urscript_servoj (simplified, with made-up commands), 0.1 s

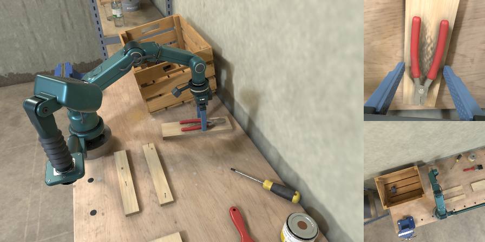R joints 1 53 60 -1 63 8, 400 -51 39, 8 -2 -100, 15 99 -1, 68. Camera 106 -759 682, 22 73 -64, 95 -31 -3
servoj([0.0126, 0.9251, 1.0464, -0.0248, 1.0930, 0.1440])
rq_move(40)

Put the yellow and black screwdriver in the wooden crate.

servoj([-0.0382, 0.8685, 1.0602, -0.1726, 1.1569, 0.1289])
